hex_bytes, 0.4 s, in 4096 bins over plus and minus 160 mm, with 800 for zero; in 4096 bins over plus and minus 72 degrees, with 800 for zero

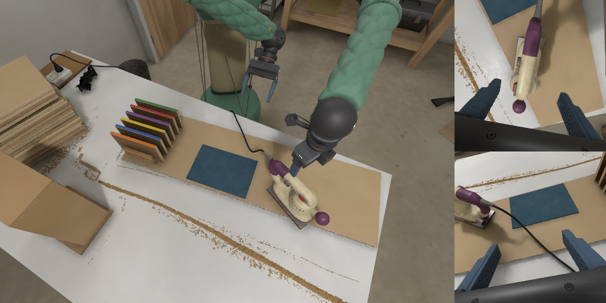R 88 660 615, -30 62 -73, -93 0 38, 90. L 205 595 293, 0 100 0, 83 0 56, 83. Base. Camera 1669, -3 87 49, 100 3 0

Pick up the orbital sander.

8018008058008008002E97307AFB7F7FF8097E4517800800800
